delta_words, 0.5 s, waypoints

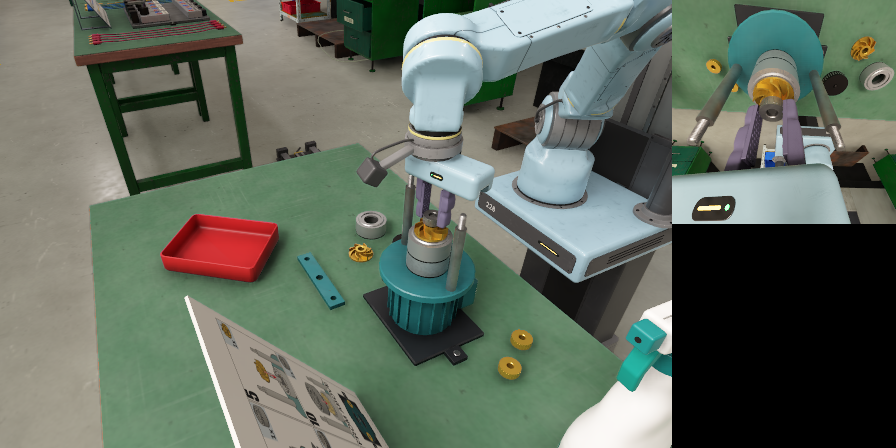R 115 342 509, 1 100 0, -68 0 73, 23. Camera 1364, -1 58 81, 100 2 0

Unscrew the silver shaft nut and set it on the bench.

R left 3 near 14 tipnear 1 ccw 66 close 23
